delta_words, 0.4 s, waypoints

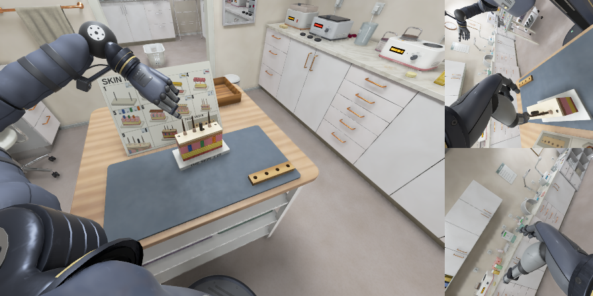R 567 37 17, 59 0 81, 80 11 -59, 96, tips 15 -12 123, 21 106 124, 4 106 125, -13 107 122, -28 104 102. L -151 295 431, 34 88 34, -70 0 71, 32, tips 15 -14 124, 15 -79 125, 6 -44 74, -10 -41 66, -21 -39 60. Base. Head 25 47. Camera 560, 0 73 69, 100 0 0

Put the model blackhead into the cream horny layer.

L right 11 down 8 away 27 cw 6 close 9t501491499i501509499m500500498r500500499l500500498 E499500
